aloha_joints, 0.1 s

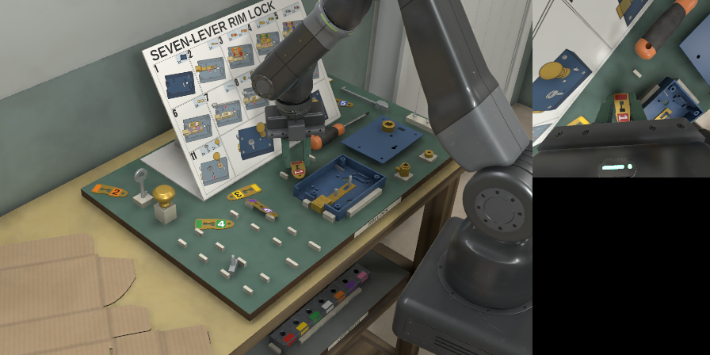R joints 5 44 98 -6 41 54, 489 -122 871, -7 -6 -100, -82 -57 9, 27. Torso joints 480. Base. Camera -36 885 1694, 40 -68 -61, -85 -52 2
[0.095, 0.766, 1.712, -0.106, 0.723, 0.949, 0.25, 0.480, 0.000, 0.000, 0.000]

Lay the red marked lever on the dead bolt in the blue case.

[0.100, 0.702, 1.730, -0.068, 0.768, 0.682, 0.00, 0.480, 0.000, 0.000, 0.000]
